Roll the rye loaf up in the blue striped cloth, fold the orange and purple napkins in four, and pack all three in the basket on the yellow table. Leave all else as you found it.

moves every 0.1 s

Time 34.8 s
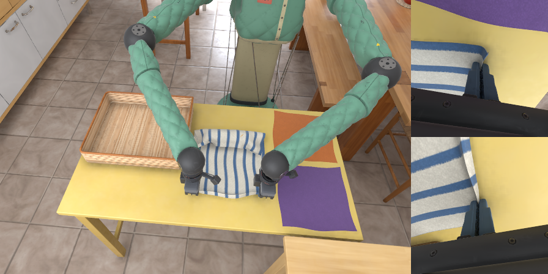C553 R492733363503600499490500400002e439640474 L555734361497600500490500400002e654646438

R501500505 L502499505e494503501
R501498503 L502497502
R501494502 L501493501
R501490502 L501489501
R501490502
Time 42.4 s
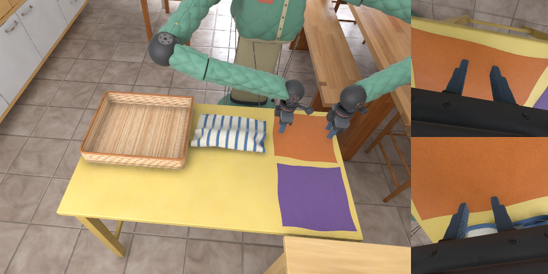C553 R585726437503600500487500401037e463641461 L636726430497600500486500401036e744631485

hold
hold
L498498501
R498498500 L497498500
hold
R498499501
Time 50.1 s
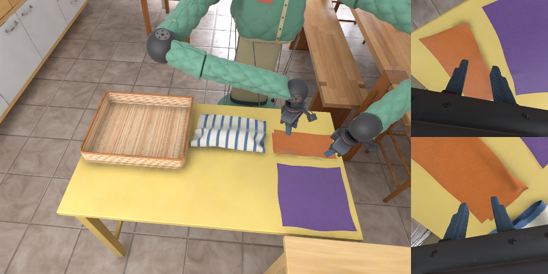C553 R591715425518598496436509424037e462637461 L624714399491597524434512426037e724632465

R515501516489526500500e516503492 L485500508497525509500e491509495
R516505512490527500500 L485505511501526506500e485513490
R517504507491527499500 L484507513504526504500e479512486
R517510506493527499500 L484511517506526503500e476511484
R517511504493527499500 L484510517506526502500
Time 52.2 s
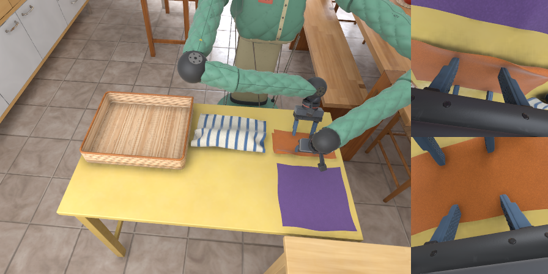C553 R608731430495591458401499511065e489655454 L607731410504591542401500511065e706644454

R499503501 L499503501
L499501501
hold
hold
R500501501501500500490 L500501501500500500490
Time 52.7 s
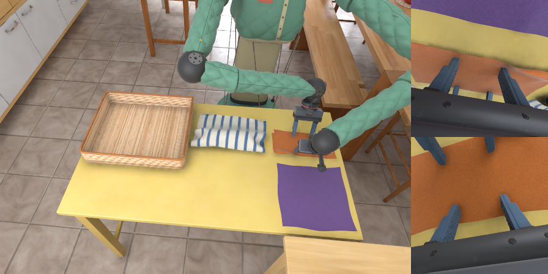C553 R609732431495590457401500511065e489655454 L607733410504591542401500511065e705644454

R501501501501500500490 L501500501500500500490
R502501501500500500490 L502500501499500500490
R502501501500500500490 L502501501499500500490
R502501501500500500490 L502501502500500500490
R502501501500500500490 L502500501500500500490
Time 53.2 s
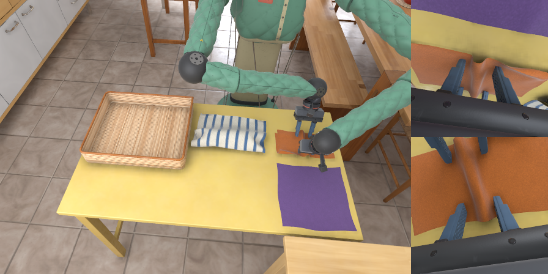C553 R610732430495590457401500511037e489655454 L608733410504591542401500511040e706644455

R502501501501500500490 L502500501500500500490
R502501501501500500490 L502501501500500500490
R502501501500499500490 L502501501500500500490
R502501501500499500490 L502500501500500500490
R501499501500500500490 L501499502500500500490
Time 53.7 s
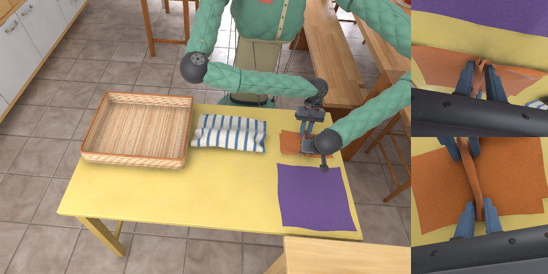C553 R611732430495590458401500511016e491656454 L609733410504591542401499511020e707644455

R500497501500500500492 L500496502500500500490
R500493501500500500493 L500492502500500499492
R500490502 L500490501499500499495
R500492502500500500495 L500492501
R499496502 L500496501500500500500
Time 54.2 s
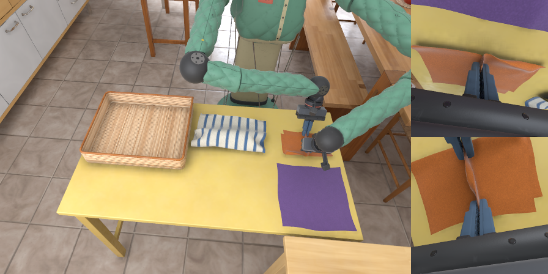C553 R611730430495590458401500511003e491654454 L610730410505591541401500511003e708643455

R499498501 L499498501
hold
hold
R501484501 L501483501e498493498
R504468501500500499500 L504468501e502485499
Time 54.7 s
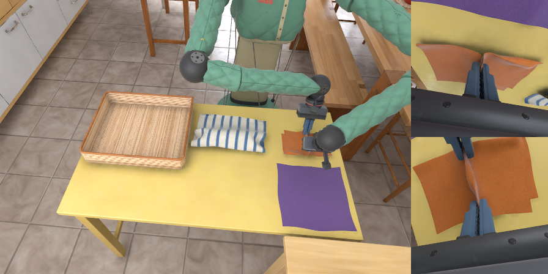C553 R611726430495590458401500511003e491653453 L610726410505591542401500511003e708641455

R511457500500500498500 L511456500499500498500e507481502
R518454500500500496500 L517454500499500496500e508481503
R523452498499500495500 L522452498500500495500e506478502
R521458498499500493500 L521458498500500493500e502480500
R507475499498500489500e488502503 L507474499499500489500e489486492
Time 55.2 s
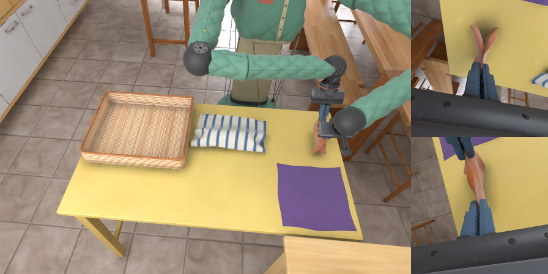C553 R621703429504590457401509511003e494644451 L620704409513591540401509511003e714628458

R491494502498500485500e466516511 L491493501498500485500e472493482
R475512503498500483500e452526518 L475511504498500483500e456501476
R468523505498500484500 L468522505498500484500
R466526506498500487500 L466525505499500487500
R468523506499500491500 L468523505499500491500e454514481
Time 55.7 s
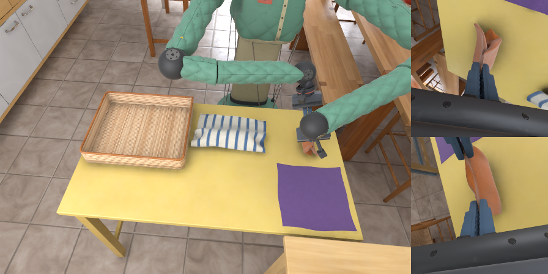C553 R607712431527585454407535510003e471655460 L606712410536585539407535510003e696628448

R467523506 L467523506e457516484
R465522506 L465521506e461517487
R464521506 L464521506499500500500
R464522506500500499500e467509522 L464522506
R467518505 L467518504
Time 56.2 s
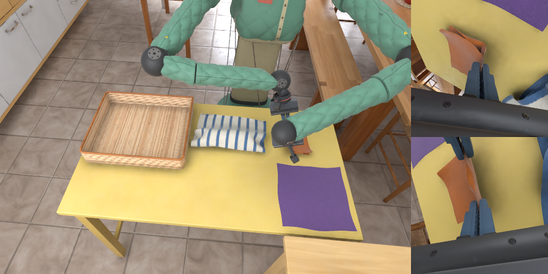C553 R591723433529584454408537510003e451662471 L590723412538584538408537510003e678635442

R473515504 L473515504
R485509503 L485508503
hold
L502499501
hold
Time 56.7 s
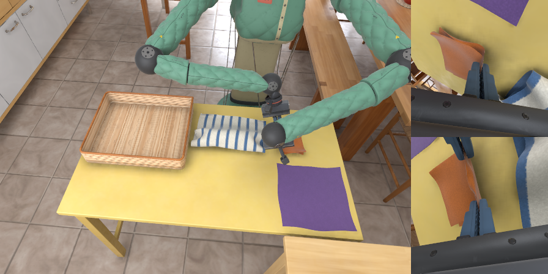C553 R583727433529584454408538510003e445664476 L582727413538584538408537510003e671639440

hold
hold
hold
R501499501 L502499501
hold
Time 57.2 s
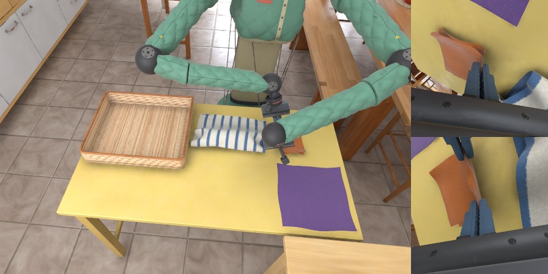C553 R583728433529584454408538510003e445664476 L582728413538584538408537510003e671639440

hold
hold
R500498502500500500534 L499498501500500500534
hold
R499498501 L499498501
R498496501 L498497501
